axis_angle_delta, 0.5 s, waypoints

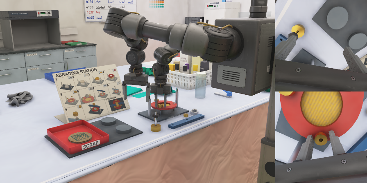R 562 12 74, 0 -1 -100, -77 -64 0, 37. L 519 233 172, 0 0 -100, 90 44 0, 110. Base. Camera -500 1137 596, 72 -64 -28, -67 -74 -2

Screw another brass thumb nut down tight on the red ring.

right position: 0.1 0.0 0.1; rotation: 0.00 0.00 1.00 68.7
left position: 0.0 0.0 0.0; rotation: -0.60 0.44 -0.67 0.7
base: 0.0 0.0 0.0
